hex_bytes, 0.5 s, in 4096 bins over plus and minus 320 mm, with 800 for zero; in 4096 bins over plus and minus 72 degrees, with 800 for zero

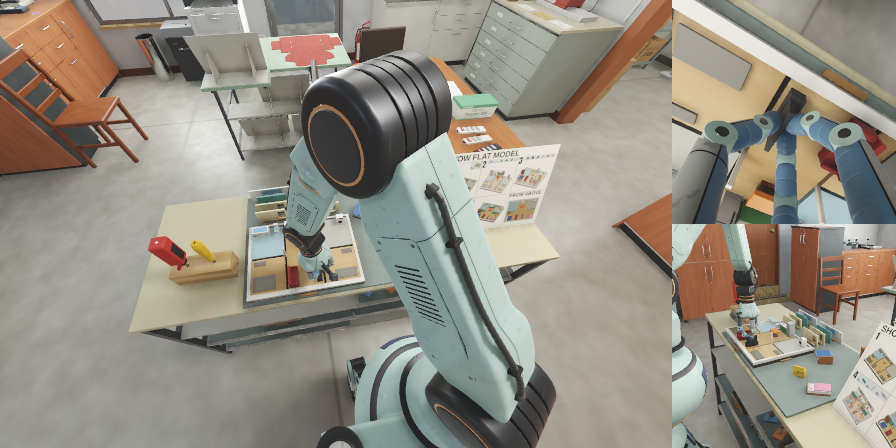R -54 693 292, 8 100 2, -98 8 -17, 2, tips 0 -10 147, 6 6 145, -6 6 145. Base. Camera 774, 0 83 56, 100 0 0

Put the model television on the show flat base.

800800800800800800D6080079480C85D8318157A2834815800800800
